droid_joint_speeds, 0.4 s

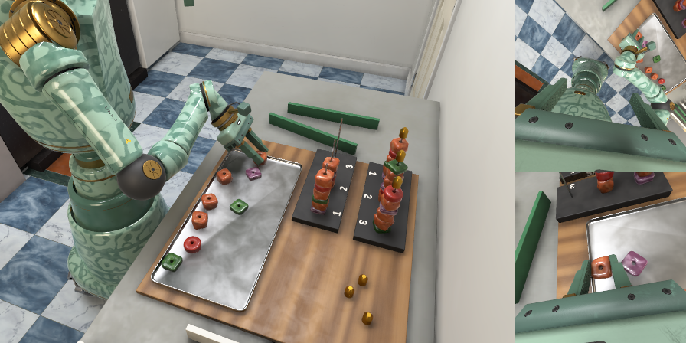R joints 38 37 -62 116 39 -116 -53, 482 -224 865, 63 -32 -71, -46 -89 -1, 33. L joints 132 1 -87 88 164 -115 127, 342 -67 1237, 0 0 -100, 0 -100 0, 110. Torso joints 346. Base. Camera 340 -984 1539, 12 71 -69, 98 -17 0

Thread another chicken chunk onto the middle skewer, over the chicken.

[0.24, 0.10, 0.28, 0.12, 0.49, -0.25, -0.12, 0.71, 0.00, 0.00, 0.00, 0.00, 0.00, 0.00, 0.00, 0.00, -0.001, 0.000, 0.000, 0.000]
